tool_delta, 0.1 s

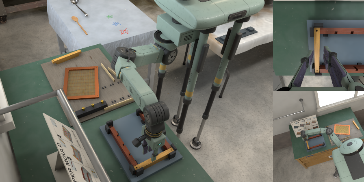R 93 889 553, 1 100 0, -50 0 86, 31. Base. Camera 990, 3 70 71, 100 -4 0

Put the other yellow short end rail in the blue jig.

R504539490500500499500 B500500500
